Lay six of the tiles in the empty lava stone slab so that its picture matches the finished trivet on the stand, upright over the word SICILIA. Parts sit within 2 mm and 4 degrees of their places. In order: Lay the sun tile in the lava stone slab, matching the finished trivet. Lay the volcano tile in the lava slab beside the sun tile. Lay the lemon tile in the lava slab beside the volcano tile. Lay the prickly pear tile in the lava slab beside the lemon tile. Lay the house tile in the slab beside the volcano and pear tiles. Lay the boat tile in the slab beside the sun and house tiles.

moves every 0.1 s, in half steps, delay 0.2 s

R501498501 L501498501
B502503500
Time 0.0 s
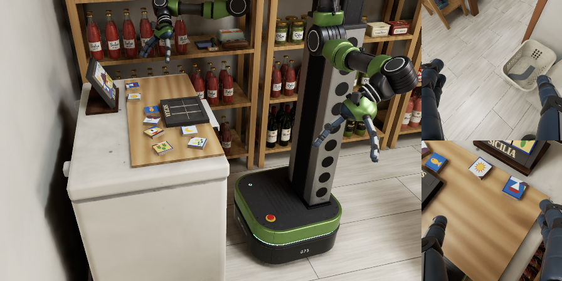C532 R436638640465580452421502561126t500425646i512574647m488574647e528589671 L584633448462567436422513561126t500575645i512426647m488426647e594594555

B506512500
B511524500
B517535500
B521544500
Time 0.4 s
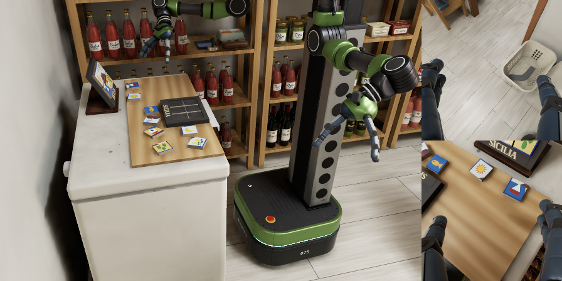C532 R435638637465580451421503561126t500425646i512574647m488574647e527589669 L583631446462567436422513561126t500575645i512426647m488426647e594594553

B524551500
B526555500
B527556500
B526554500
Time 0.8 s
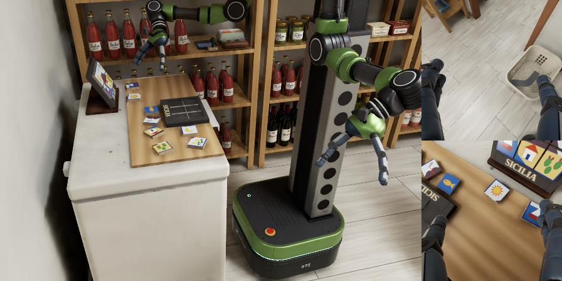C532 R431638610465580452421502561126t500425646i512574647m488574647e523589642 L579633418462567436422513561126t500575645i512426647m488426647e590594526

B524550500
B521543500
B517534500
B512524500
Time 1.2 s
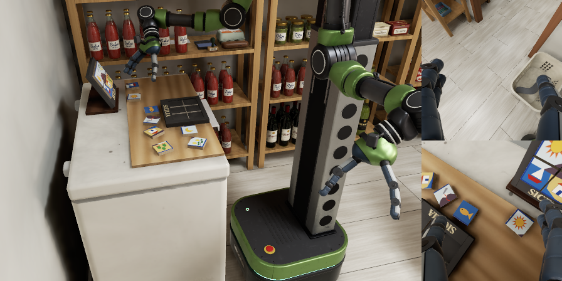C532 R427638585465580452421502561126t500425646i512574647m488574647e519589618 L575633394462567437422513561126t500575645i512426647m488426647e586594502

B506512500
hold
hold
hold
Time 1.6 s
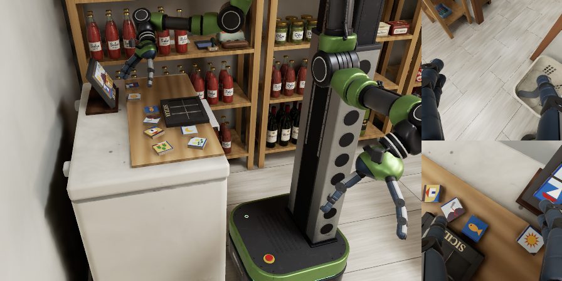C532 R426638578465581452421502561126t500425646i512574647m488574647e518589610 L574633386462567437422513561126t500575645i512426647m488426647e584594495

hold
hold
hold
hold
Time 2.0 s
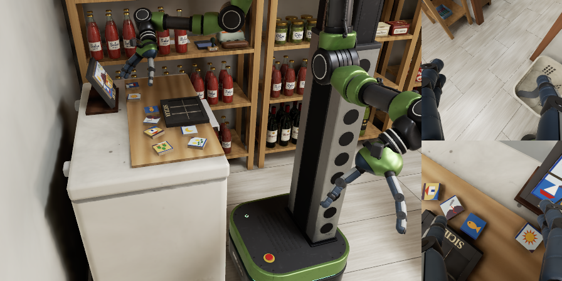C532 R426638580465580452421502561126t500425646i512574647m488574647e518589611 L574632388462567436422513561126t500575645i512426647m488426647e584594495

hold
hold
R499506510510508498500t500505500i500495500m500495500
R495516517522520496500t500512500i500488500m500488500
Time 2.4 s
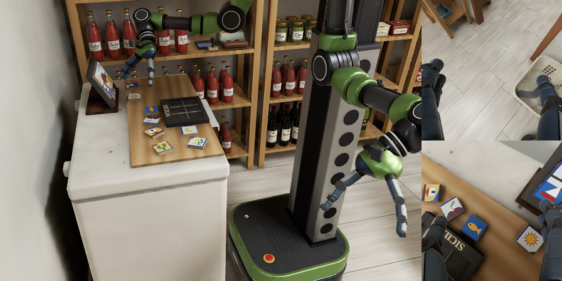C532 R426638579465580452421502561126t500425646i512574647m488574647e518589610 L574633387462567436422513561126t500575645i512426647m488426647e584594495

R487530532532542492500
R481542548534560490500t500511499i500490499m500490499
R476552562523568483500t500511499i500489499m500489499
R473556570510570477500t500511500i500489500m500489500
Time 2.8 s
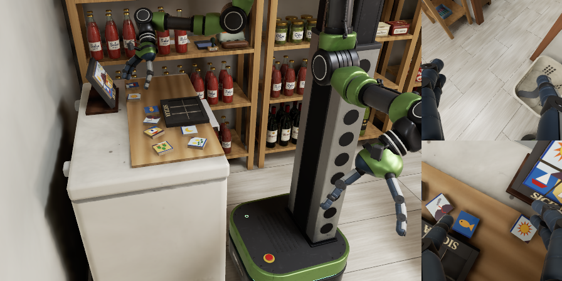C532 R424642583462587469432496573109t500436646i512562647m488562647e519590610 L574632387462567436422513561126t500575645i512426647m488426647e584594495

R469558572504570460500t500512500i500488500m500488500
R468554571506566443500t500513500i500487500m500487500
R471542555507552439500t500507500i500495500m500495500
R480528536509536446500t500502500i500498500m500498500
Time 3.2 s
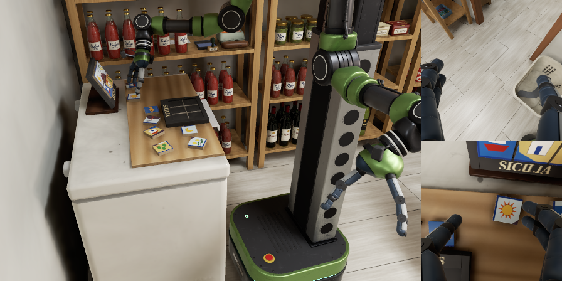C532 R419652595471595491467498594082t500450645i512549647m488549647e517589610 L574632387462567436422513561126t500575645i512426647m488426647e584594495

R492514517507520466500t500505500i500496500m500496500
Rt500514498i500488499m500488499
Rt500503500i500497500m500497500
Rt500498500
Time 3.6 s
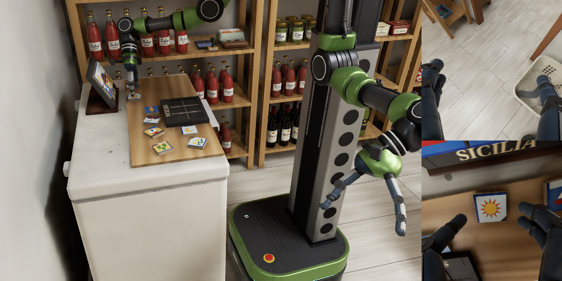C532 R416658601499600500488500599069t500457645i512543646m488543646e499579613 L574632387462567436422513561126t500575645i512426647m488426647e584594495

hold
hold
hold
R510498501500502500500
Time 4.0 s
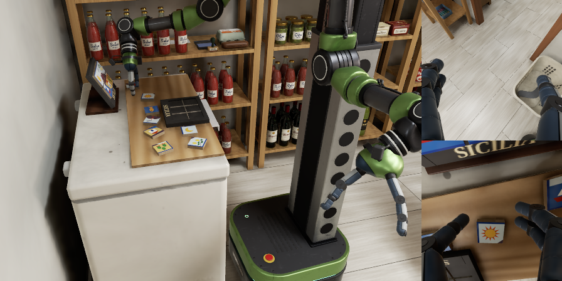C532 R417658601499600500488500599065t500458645i512541646m488541646e498579612 L574632387462567436422513561126t500575645i512426647m488426647e584594495

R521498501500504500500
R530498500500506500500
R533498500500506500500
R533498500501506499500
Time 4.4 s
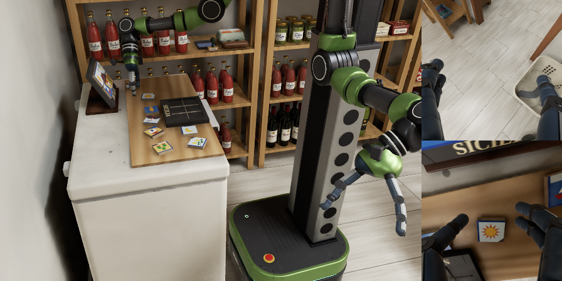C532 R418658601500600500490500599066t500458645i512541646m488541646e500580612 L574632387462567436422513561126t500575645i512426647m488426647e584594495

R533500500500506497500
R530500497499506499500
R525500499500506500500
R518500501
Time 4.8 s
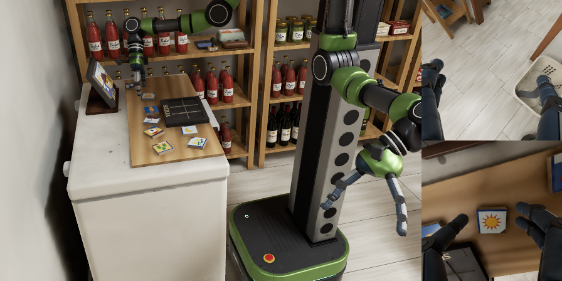C532 R424658601500600500494500600066t500458645i512541646m488541646e507584612 L574632387462567436422513561126t500575645i512426647m488426647e584594495

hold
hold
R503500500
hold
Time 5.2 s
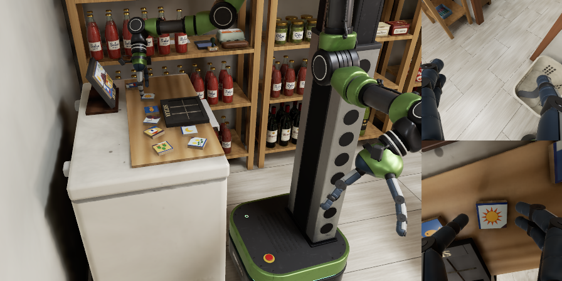C532 R426658601500600500496500600066t500458645i512541646m488541646e510586612 L574632387462567436422513561126t500575645i512426647m488426647e584594495

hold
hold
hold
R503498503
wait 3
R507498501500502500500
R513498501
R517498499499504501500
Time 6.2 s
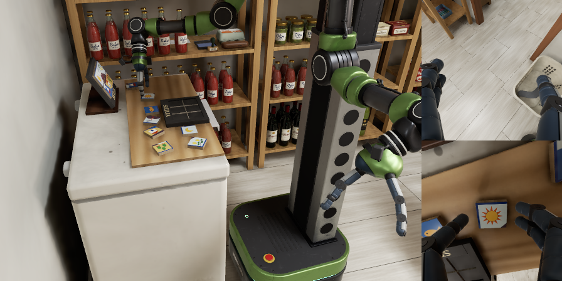C532 R427658601500600500496500600066t500458645i512541646m488541646e511586612 L574632387462567436422513561126t500575645i512426647m488426647e584594495

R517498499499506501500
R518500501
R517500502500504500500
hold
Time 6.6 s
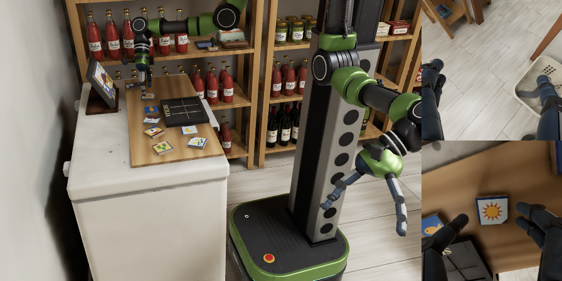C532 R430658601500600500499500600066t500458645i512541646m488541646e514588611 L574632387462567436422513561126t500575645i512426647m488426647e584594495

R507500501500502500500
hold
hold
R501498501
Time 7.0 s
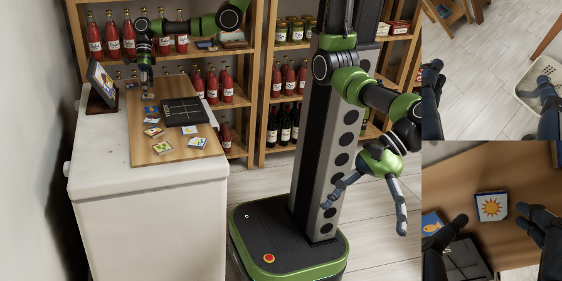C532 R431658601500600500500500600066t500458645i512541646m488541646e516588611 L574632387462567436422513561126t500575645i512426647m488426647e584594495

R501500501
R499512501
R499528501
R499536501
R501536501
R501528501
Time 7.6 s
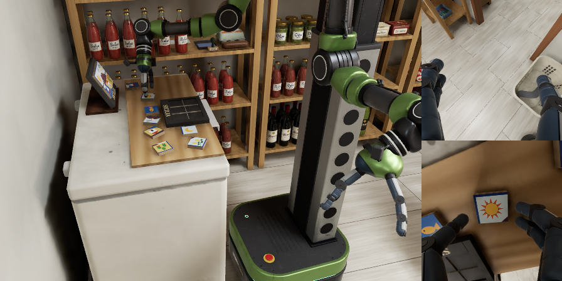C532 R431661601500600500500500600066t500458645i512541646m488541646e515588611 L574632387462567436422513561126t500575645i512426647m488426647e584594495

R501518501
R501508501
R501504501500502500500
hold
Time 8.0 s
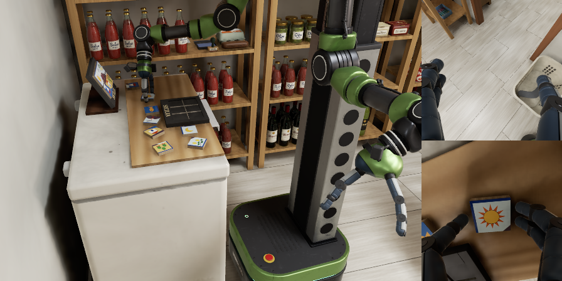C532 R431666601500600500500500600066t500458645i512541646m488541646e514587611 L574632387462567436422513561126t500575645i512426647m488426647e584594495

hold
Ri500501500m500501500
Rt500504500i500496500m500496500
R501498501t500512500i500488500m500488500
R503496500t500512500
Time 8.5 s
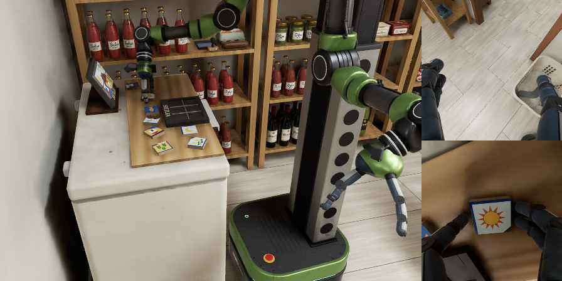C532 R430666601500600500501500600066t500458645i512541646m488541646e514587611 L574633387462567436422513561126t500575645i512426647m488426647e584594495

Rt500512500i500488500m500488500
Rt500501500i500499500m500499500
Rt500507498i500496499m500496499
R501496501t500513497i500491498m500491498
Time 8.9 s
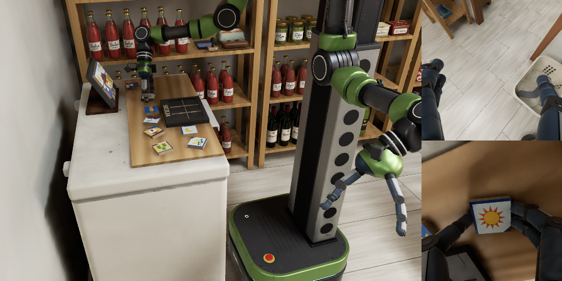C532 R431666601500600500501500600050t500466646i512533647m488533647e514587611 L574632387462567436422513561126t500575645i512426647m488426647e584594495

R501482501t500518495i500487497m500487497
R501466501499500501500t500516496
R501452501499498507500t500517496i500486497m500485497
R504448501499498513500t500516496
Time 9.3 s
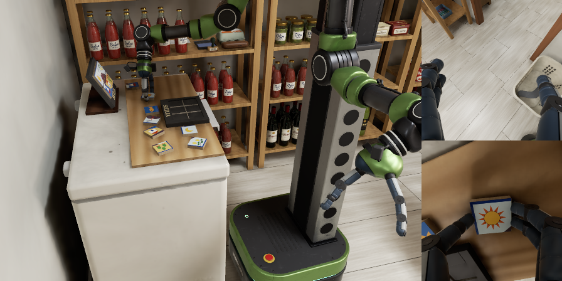C532 R431664601500600500501500600049t500468645i512533647m488533647e514587611 L574632387462567436422513561126t500575645i512426647m488426647e584594495

R508448500500492527500
R514452499499484540500
R522458496502470551500
R529466495508456556500
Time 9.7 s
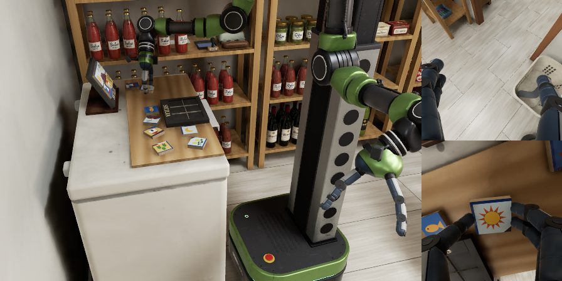C532 R431655601489599499498500600048t500468645i512533647m488533647e520590611 L574632387462567436422513561126t500575645i512426647m488426647e584594495

R536478490518442552500
R541488488526428543500
R546496485534418526500
R547498484540412513500
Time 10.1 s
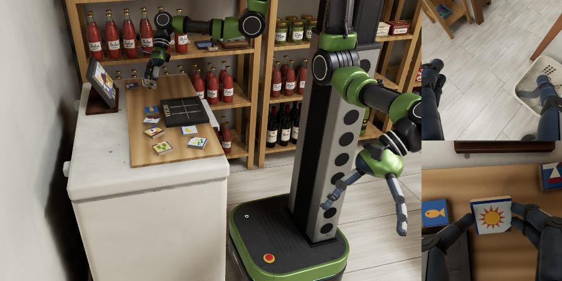C532 R435650600459591497471489595048t500468645i512533647m488533647e537594610 L574632387462567436422513561126t500575645i512426647m488426647e584594495

R550500484544408505500
R550500484547406502500
R550498484547406502500
R550498484548406501500
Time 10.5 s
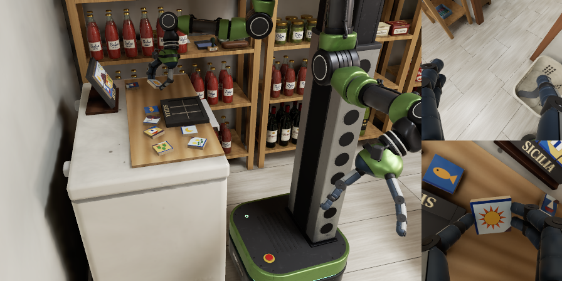C532 R443650597452588495429465561048t500468645i512533647m488533647e544595608 L574633387462567436422513561126t500575645i512426647m488426647e584594495

R552498485547406502500
R552498485545406501500
R552500485545406501500
R550498484545406504500
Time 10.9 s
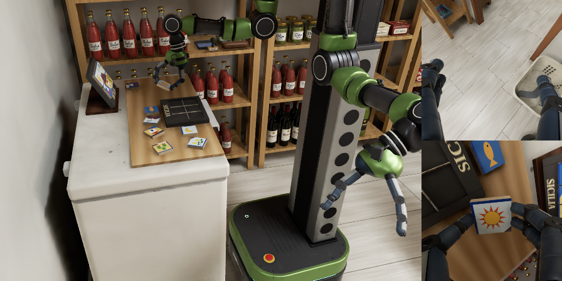C532 R452649594454589493411454501048t500468645i512533647m488533647e547595608 L574633387462567436422513561126t500575645i512426647m488426647e584594495

R552500482544406505500
R550498484544404505500
R552500485544404505500
R552502485543404504500
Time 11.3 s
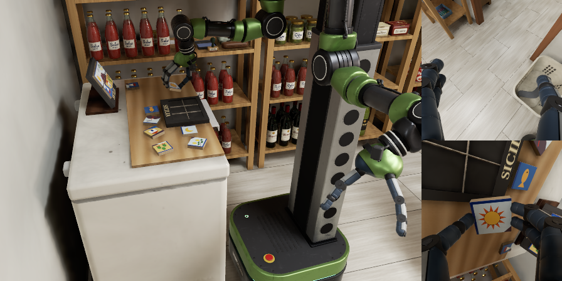C532 R462649590457590492435462434048t500468645i512533647m488533647e557595610 L574633387462567436422513561126t500575645i512426647m488426647e584594495

R549508485540408498500
R543512485539412487500
R536518487539422473500
R529522489537432460500
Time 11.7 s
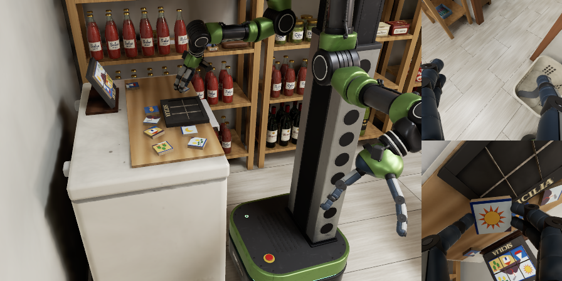C532 R471651587463592491483484403048t500468645i512533647m488533647e564593616 L574632387462567436422513561126t500575645i512426647m488426647e584594495

R521524489532448451500
R512524492528464449500
R505518494521478457500
R504514498514488467500
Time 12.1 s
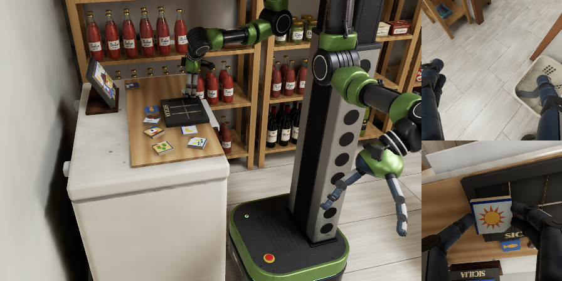C532 R475655585487599501515503401048t500468645i512533647m488533647e560594614 L574632387462567436422513561126t500575645i512426647m488426647e584594495

hold
R503502503502500491500
hold
hold
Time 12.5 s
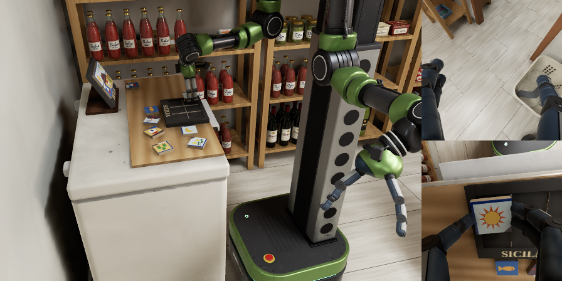C532 R476657585505599509523508403048t500468645i512533647m488533647e551595609 L574633387462567436422513561126t500575645i512426647m488426647e584594495

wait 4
R500500503
hold
hold
hold
R503508503497500500500
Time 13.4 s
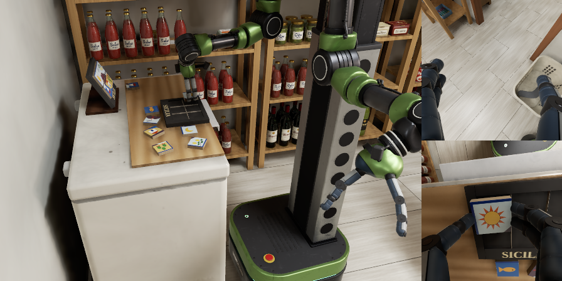C532 R476657585505599509523508403048t500468645i512533647m488533647e550595608 L574633387462567436422513561126t500575645i512426647m488426647e584594495

R503516503494500500500
R503520506
R502518504
R501514501
R499508499
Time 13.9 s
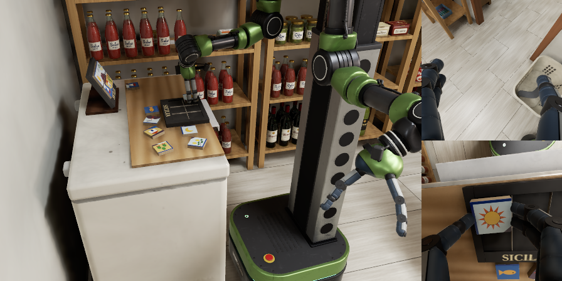C532 R476660585505600507522505403048t500468645i512533647m488533647e551595608 L574633387462567436422513561126t500575645i512426647m488426647e584594495

R498504496
R497502494499500501500
R498502496496500504500
R500502500492500506500
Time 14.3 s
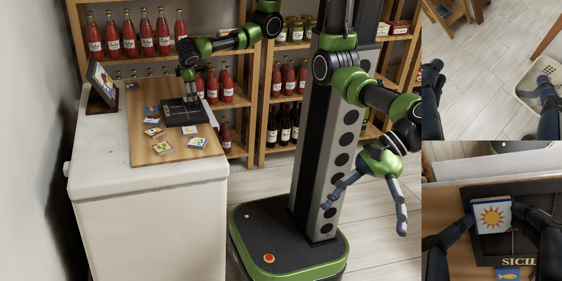C532 R476662585505600507523505403048t500468645i512533647m488533647e550595608 L574633387462567436422513561126t500575645i512426647m488426647e584594495

R503502503490500507500
R504500504489500509500
hold
R503502503
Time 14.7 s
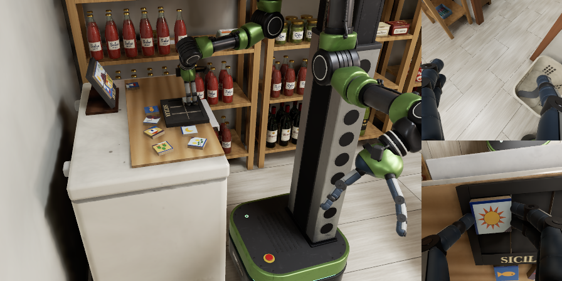C532 R476662585502600503522503403048t500467645i512533646m488533647e552595609 L574632387462567436422513561126t500575645i512426647m488426647e584594495

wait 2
Rt500508499i500493499m500493499
R501500501t500500501i500499500m500499500
Rt500498500i500502500m500501500
R502496504t500497500i500503500m500503500
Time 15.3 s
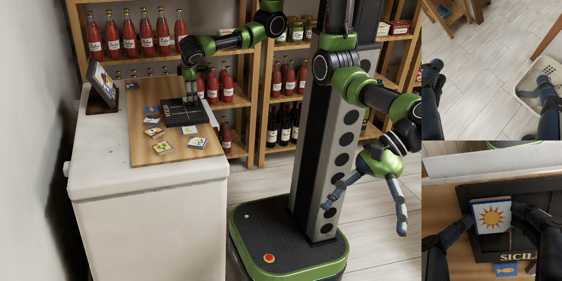C532 R476662585499600500522501403049t500467645i512533647m488533647e554595610 L574633387462567436422513561126t500575645i512426647m488426647e584594495

R502480504t500496500i500504500m500504500
R500462503499500501500t500495500i500504500m500505500
R496450496496502507500m500503500
R487448485494504516500
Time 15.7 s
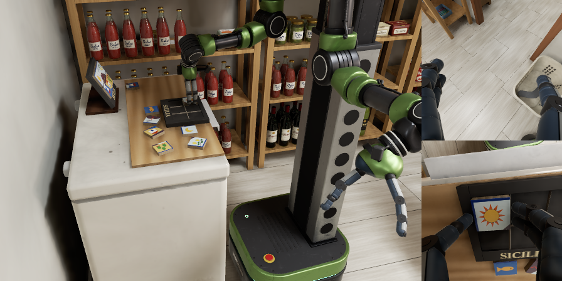C532 R476659585499600500522500403058t500463645i512537647m488537647e555595611 L574633387462567436422513561126t500575645i512426647m488426647e584594495

R460456458487514529500
R431468428482524538500
R405490405479532532500
R394508394481534518500
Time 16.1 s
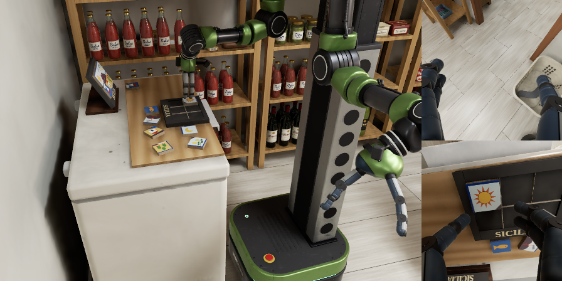C532 R471651580488599495517497402061t500460645i512539647m488539647e555595611 L574632387462567436422513561126t500575645i512426647m488426647e584594495

R394524397490534496500
R401530404499530477500
R415530419509526467500
R434524436513520463500
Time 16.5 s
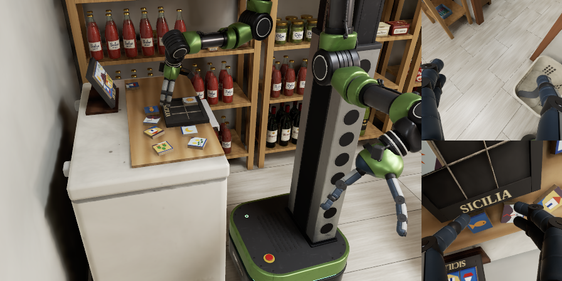C532 R453653561478597490497490401061t500460645i512539647m488539647e539594601 L574632387462567436422513561126t500575645i512426647m488426647e584594495

R459516459513514468500
R482506484508508480500
R497502497
hold
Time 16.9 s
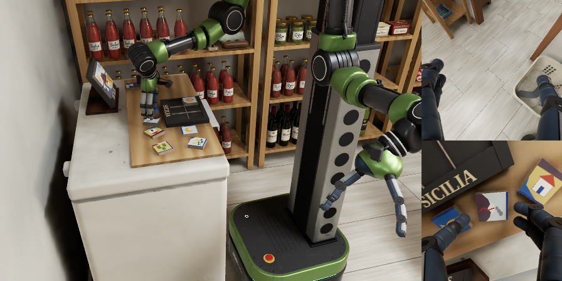C532 R442658550498600499484499401061t500460645i512539647m488539647e512583582 L574633387462567436422513561126t500575645i512426647m488426647e584594495

hold
hold
R500512503
R500524503
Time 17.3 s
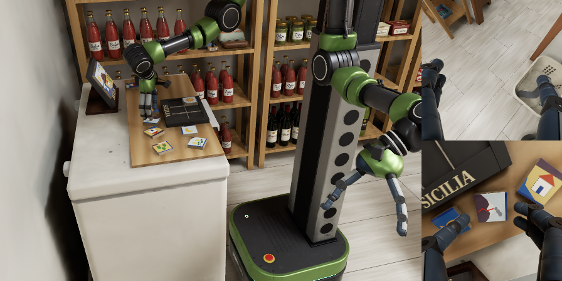C532 R442658550500600500483500401061t500460645i512539647m488539647e508580580 L574632387462567436422513561126t500575645i512426647m488426647e584594495

R502532504
R503532503
R503526503500500500500
R501518501
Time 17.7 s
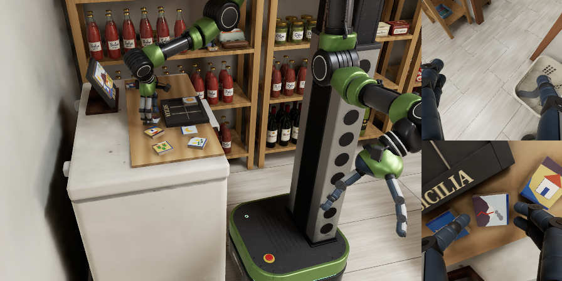C532 R442662550500600500484500401061t500460645i512539647m488539647e507579579 L574633387462567436422513561126t500575645i512426647m488426647e584594495

R501510501
hold
hold
hold
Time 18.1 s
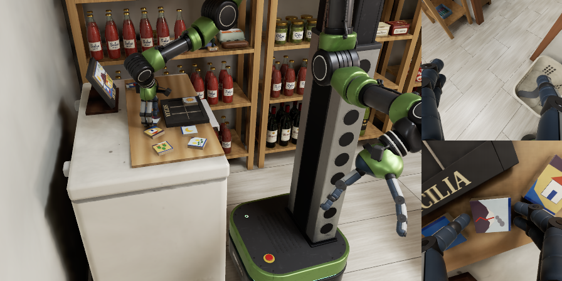C532 R442666550500600500483500401061t500460645i512539647m488539647e506578578 L574633387462567436422513561126t500575645i512426647m488426647e584594495

hold
hold
R502498504
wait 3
R503496503t500508500i500492500m500492500
Rt500512500i500488500m500488500
Rt500512500i500488500m500488500
Rt500502500i500499500m500499500
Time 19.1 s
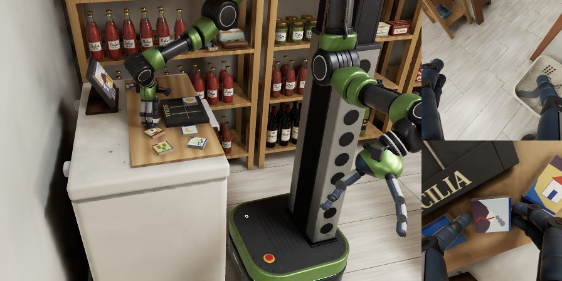C532 R442665550500600500483500401051t500466645i512534647m488534647e506578578 L574633387462567436422513561126t500575645i512426647m488426647e584594495

Rt500506499i500496499m500496499
R500496503t500513496i500491497m500491497
R501484501t500517496i500487497m500487497
R501466501t500516496m500487497
R503454503497498506500t500517496i500486497m500485497
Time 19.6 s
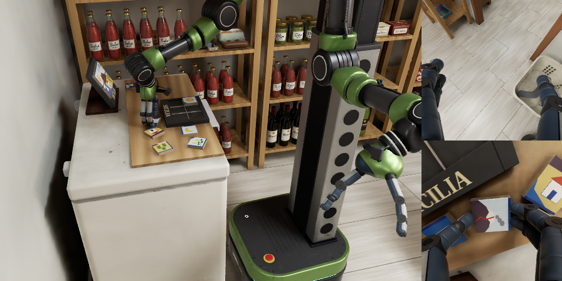C532 R442665551500600500484500401049t500467645i512533647m488533647e506578578 L574633387462567436422513561126t500575645i512426647m488426647e584594495

R506448505495494512500
R517450511490480526500
R530454517486464539500
R549460526486440550500
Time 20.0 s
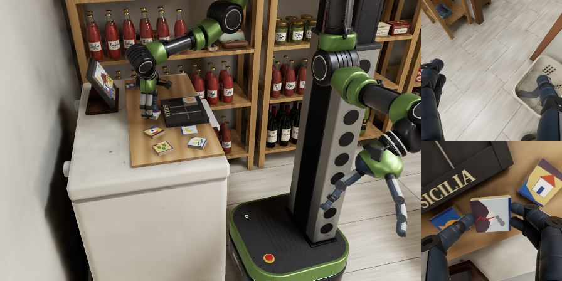C532 R442657551496600498486497401048t500467645i512533646m488533647e511582581 L574633387462567436422513561126t500575645i512426647m488426647e584594495

R562466536494422557500
R571476541505410556500
R572486539515406552500
R571494538527404541500
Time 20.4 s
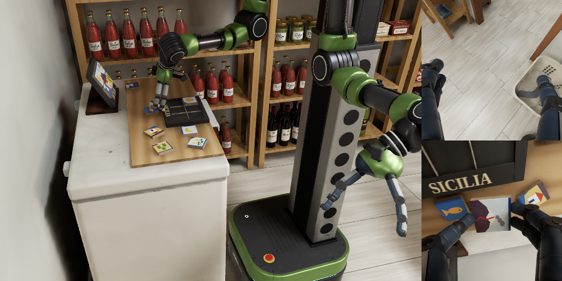C532 R451650556467593484531494405048t500467645i512533646m488533647e543594602 L574633387462567436422513561126t500575645i512426647m488426647e584594495

R571500538535404530500
R571506538542404514500
R569512537543404501500
R564518534542406487500
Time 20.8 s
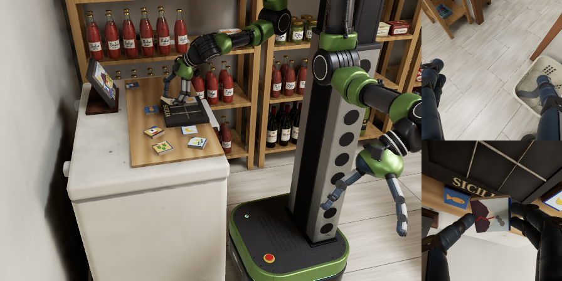C532 R464650562461590479578520440048t500467645i512533646m488533647e563593620 L574633387462567436422513561126t500575645i512426647m488426647e584594495

R558520534539410476500
R551520530533418468500
R541520527527426459500
R529518519520444461500
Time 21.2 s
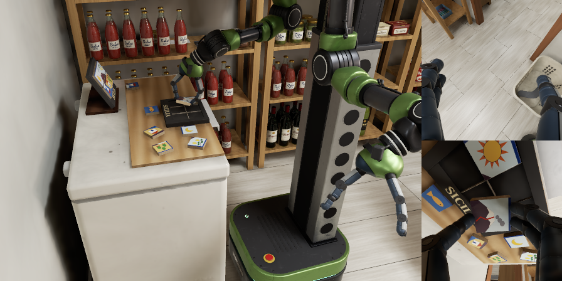C532 R475654568483598486599516495048t500467645i512533646m488533647e572591623 L574632387462567436422513561126t500575645i512426647m488426647e584594495

R517514511511462467500
R509508505506480479500
hold
hold
